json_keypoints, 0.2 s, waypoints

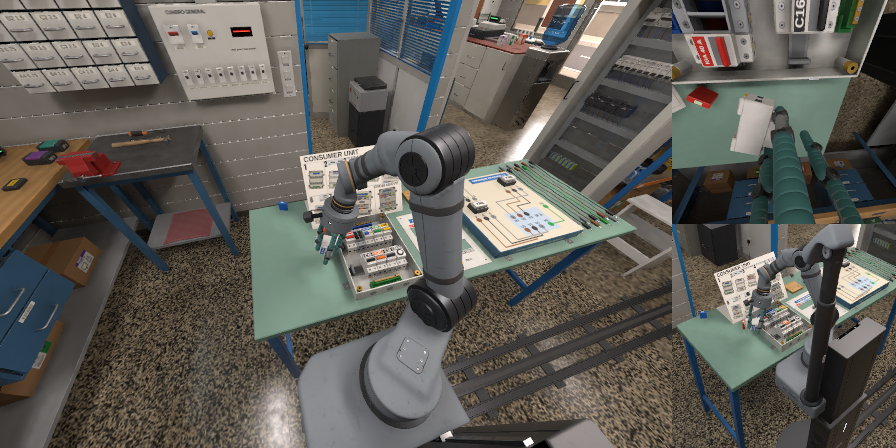R 447 39 118, -1 25 -97, -78 -61 -15, 53. Base. Camera 16 144 736, 65 -21 -73, -30 -95 0
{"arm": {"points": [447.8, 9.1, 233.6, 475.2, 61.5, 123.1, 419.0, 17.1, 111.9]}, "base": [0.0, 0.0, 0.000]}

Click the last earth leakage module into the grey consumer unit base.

{"arm": {"points": [452.8, 0.2, 236.0, 479.5, 53.4, 127.6, 424.8, 30.4, 119.4]}}
